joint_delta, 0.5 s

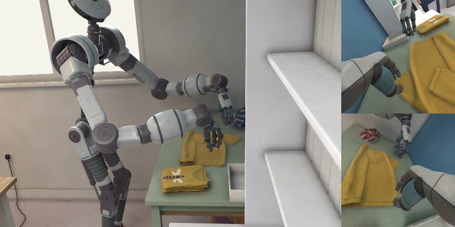R joints 48 35 -38 87 74 -69 -43, 712 -156 889, 3 4 -100, 36 93 5, 25, tips 21 35 153, 29 80 155, 6 81 155. L joints 43 28 -23 86 61 -74 -39, 737 181 891, 3 -4 -100, -53 85 -5, 25, tips 21 -36 153, 30 -81 155, 6 -81 155. Torso joints 550. Base. Camera 970 -1756 1685, -26 90 -35, 96 26 -7

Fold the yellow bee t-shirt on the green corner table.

R582421450316563410253501t500500500i500500500m500500500 L617434438268570453246501t500500500i500500500m500500500 B500500500
